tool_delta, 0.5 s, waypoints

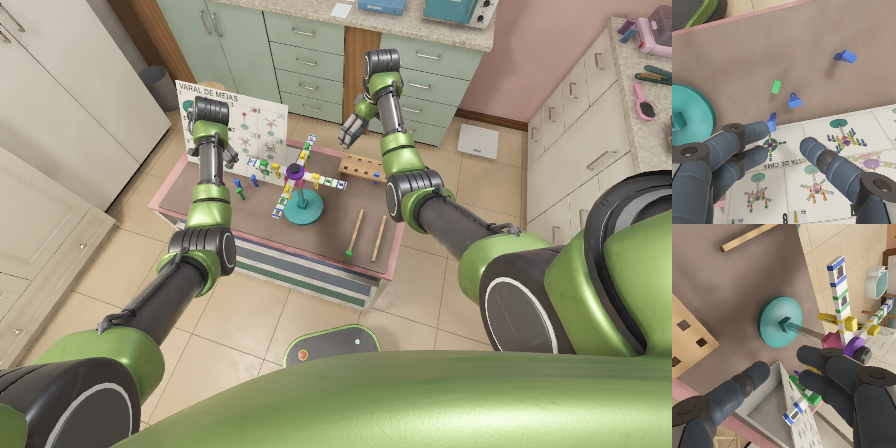R 39 666 606, -48 80 -37, -50 -59 -64, 23, tips 0 -20 145, 12 19 146, -12 19 146. L -352 714 579, 3 100 4, -83 0 56, 26, tips 0 22 146, 12 -21 147, -12 -21 146. Base. Camera 934, 0 90 44, 100 0 0

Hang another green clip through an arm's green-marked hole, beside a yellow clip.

R500500500500500500501t500500500i500499500m500500500 L527480601501505521501t500500500i500500500m500500500 B500500500
